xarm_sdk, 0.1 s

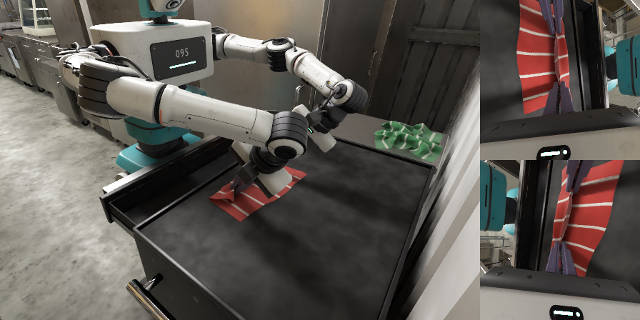R 460 -136 985, -57 21 -80, 81 -1 -58, 4. L 471 9 986, -57 -20 -80, -81 0 58, 5. Base. Camera 780 -538 1382, -52 67 -53, 79 61 0
right.set_servo_cartesian([459.8, -136.0, 985.3, -144.0, -9.5, 82.6])
right.set_gripper_position(28)
left.set_servo_cartesian([471.1, 9.5, 985.7, 143.9, -9.4, -83.3])
left.set_gripper_position(31)
base.move(0.0, 0.0, 0.0)

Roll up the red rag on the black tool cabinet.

right.set_servo_cartesian([464.9, -135.8, 989.2, -147.2, -9.9, 83.2])
right.set_gripper_position(121)
left.set_servo_cartesian([475.8, 9.6, 989.7, 147.4, -9.8, -83.9])
left.set_gripper_position(99)
